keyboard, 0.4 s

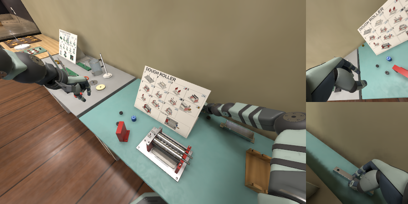R 312 607 521, -43 87 23, 47 0 88, 4, tips 13 27 104, 14 49 106, 6 37 61, -8 34 54. L -271 308 334, 0 100 0, -16 0 -99, 12, tips 13 -22 105, 13 -56 105, 5 -37 62, -8 -34 55. Base. Camera 1480, 0 72 70, 100 0 0

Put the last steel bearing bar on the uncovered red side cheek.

R> d2 r15 s2 x4 thumb 0 3 -1 middle 0 0 -3 ring 0 0 -2
